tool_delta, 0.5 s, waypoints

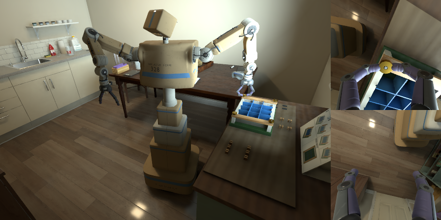R -442 565 1142, 0 100 0, 96 0 -29, 126, tips 0 -74 146, 0 74 147. L 573 616 1237, 0 100 0, 100 0 -9, 21, tips 0 19 129, 0 -19 129. Base. Camera 713, -3 49 87, 100 6 0

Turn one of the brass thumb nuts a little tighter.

R500500500500500500500 L500500500500500463485t500485492i500525484
